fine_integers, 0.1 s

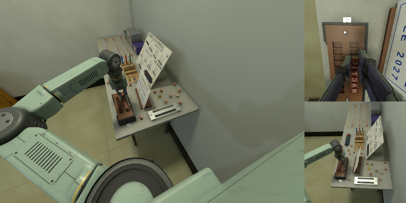R 727 -59 870, 7 -5 -100, -3 -100 5, 15. Base. Camera 228 -32 1345, 61 -27 -75, -41 -91 0
72683,-5922,86986,30923,-433,1097,1493,0,0,0

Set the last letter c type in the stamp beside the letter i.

72632,-5791,86486,30926,-436,1089,13,2,-3,0
